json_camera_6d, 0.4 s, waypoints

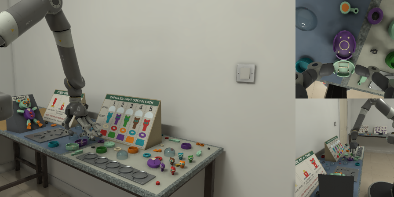R -370 193 1239, -1 99 14, 92 7 -39, 41, tips 0 -34 158, 30 125 157, 0 31 160, -30 125 157. Base. Camera 441, 1 -99 -15
{"arm": {"position": [-0.370, 0.193, 1.239], "rotation": [0.397, -0.129, 0.909, 0.918, 0.067, -0.392], "gripper": 0.041, "thumb": [0.000, -0.034, 0.158], "index": [0.030, 0.125, 0.157], "middle": [0.000, 0.031, 0.160], "ring": [-0.030, 0.125, 0.157]}, "base": [0.000, 0.000, 0.000]}

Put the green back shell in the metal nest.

{"arm": {"position": [-0.372, 0.233, 1.243], "rotation": [0.389, -0.129, 0.912, 0.921, 0.066, -0.384], "gripper": 0.042, "thumb": [0.000, -0.034, 0.158], "index": [0.030, 0.124, 0.157], "middle": [0.000, 0.031, 0.160], "ring": [-0.030, 0.124, 0.157]}, "base": [0.000, 0.000, 0.000]}
